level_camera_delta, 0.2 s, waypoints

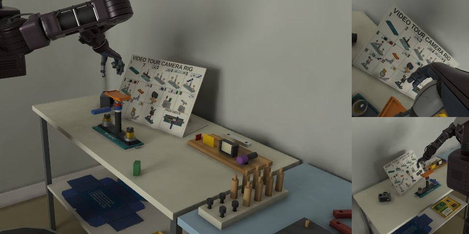R -247 382 1545, 0 100 0, 74 0 67, 59, tips 13 3 105, 20 75 106, 5 76 105, -8 34 56, -18 33 50. Base. Camera 636, 1 34 94, 100 -3 0

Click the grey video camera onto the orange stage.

R499501503500500500501t500500500i500500500m500500501r500500500l500500500 B505547528
